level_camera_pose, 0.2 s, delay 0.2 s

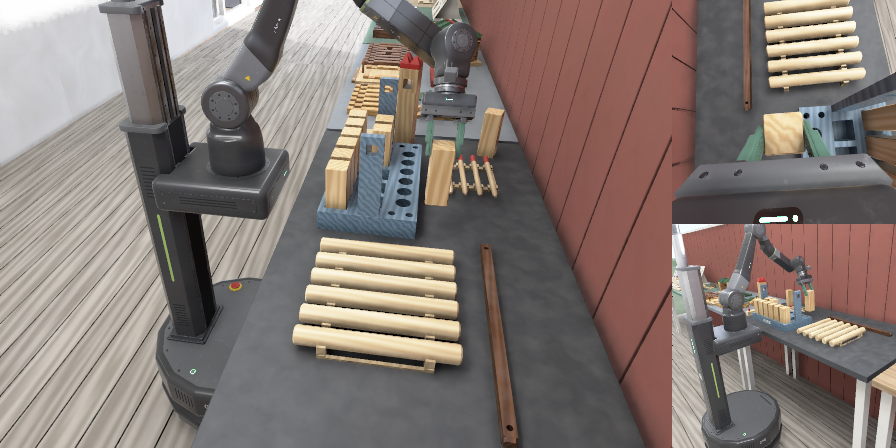R 236 437 934, -7 88 -46, -99 0 16, 50. Base. Camera 1454, 1 56 83, 100 -1 0
R559609484493588454401500516050 B500500500

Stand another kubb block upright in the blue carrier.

R535609490492588454401500517040
